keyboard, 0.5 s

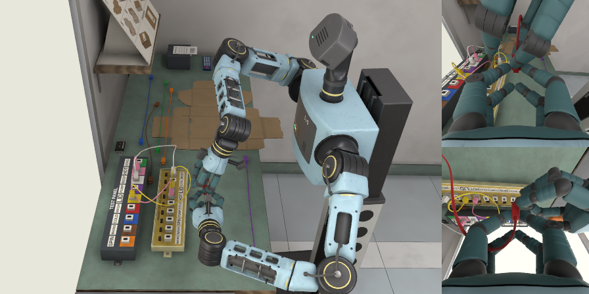R -28 957 974, -42 91 -7, 11 -3 -99, 5, tips 19 -10 130, 19 11 130, -19 5 128, -19 -5 128. L -10 996 957, -10 21 97, 99 0 10, 15, tips 18 16 131, 19 -15 131, -19 -9 129, -19 7 129. Base. Camera 1173, 2 64 77, 100 -4 0

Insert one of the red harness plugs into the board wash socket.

R> a13 f30 s2 e1 x5 thumb 0 9 -8 index 0 -11 -15 middle 0 -11 -14 ring 0 11 -14 L> a1 r6 s58 k16 e7 j16 z13 thumb 0 4 0 index 0 -4 0 middle 0 -10 2 ring 0 11 2
